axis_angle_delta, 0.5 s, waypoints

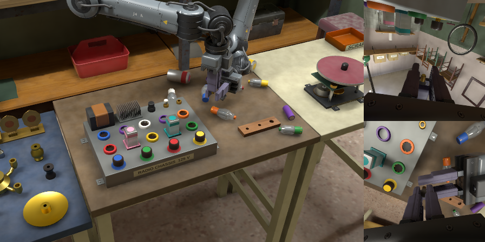R 249 71 175, 0 0 -100, -62 78 0, 11. L 248 72 143, 61 -79 7, 79 61 0, 22. Base. Camera 1132 -442 880, -70 32 -64, 41 91 2

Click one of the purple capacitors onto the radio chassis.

right position: 0.0 -0.6 -0.2; rotation: -0.02 0.02 1.00 9.2; gripper: 0.0
left position: -0.9 1.5 -0.2; rotation: 0.77 0.64 0.00 3.6; gripper: 4.0
base: 0.0 0.0 0.0
